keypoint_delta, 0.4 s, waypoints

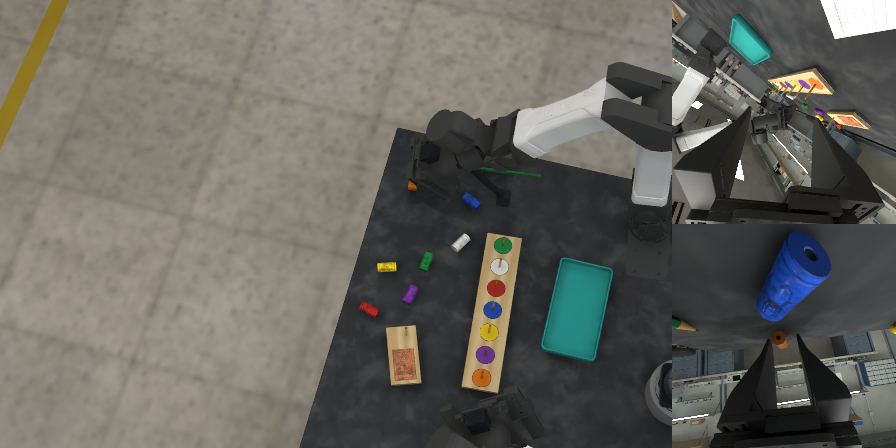R 39 1784 888, -69 71 10, -14 0 -99, 30. L 151 1691 453, 13 50 86, -88 45 -13, 75. Camera 1801, -6 91 42, 100 7 0

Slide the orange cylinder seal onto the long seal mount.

R500504501499500495500500504
